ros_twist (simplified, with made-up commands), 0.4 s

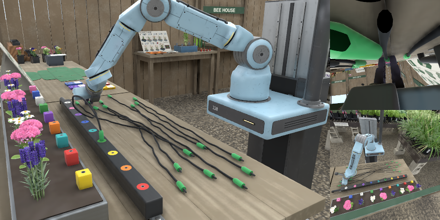R 584 -390 15, 2 -69 -72, 100 2 1, 10. Base. Camera 886 799 352, -47 -83 -30, -87 49 0

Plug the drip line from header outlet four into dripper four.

twist: {linear: {x: 0.015, y: 0.032, z: 0.182}, angular: {x: 0.31, y: -0.13, z: -0.30}}
gripper: {position: 0.000}
cmd_vel: {linear: {x: 0.000, y: 0.000}, angular: {z: 0.000}}
